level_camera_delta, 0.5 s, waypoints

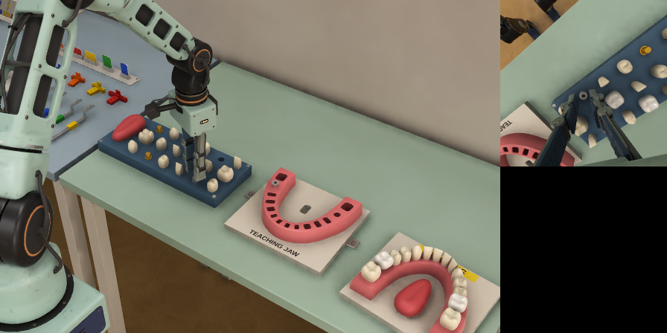R -109 935 1122, 0 100 1, -54 -1 84, 23. Base. Camera 1002, 1 64 77, 100 -1 0

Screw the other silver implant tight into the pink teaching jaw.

R500517500500500500477 B500500500
